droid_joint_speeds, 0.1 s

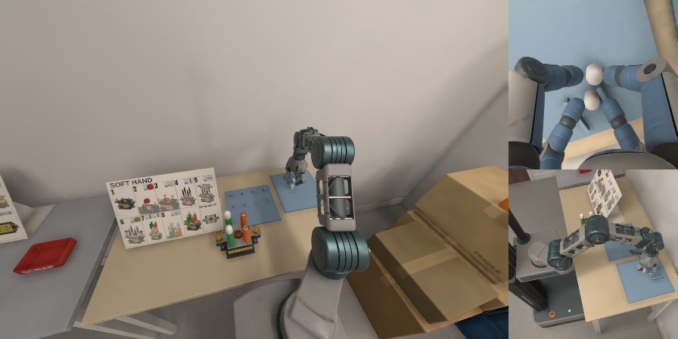R joints 42 -32 41 80 -1 59 -29, 641 -182 76, 0 1 -100, 94 35 0, 38, tips 0 -28 157, 28 0 157, 0 28 158, -28 0 158. Torso joints 588. Base. Camera 23 148 748, 73 -13 -67, -17 -99 0

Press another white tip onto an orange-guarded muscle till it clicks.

[-0.01, 0.00, 0.02, -0.01, 0.00, -0.02, 0.00, 0.76, 0.000, 0.000, 0.000, 0.000, 0.000, 0.000, 0.000, 0.000, 0.000, 0.000, 0.000, 0.000, 0.000, 0.000, 0.000, 0.00]
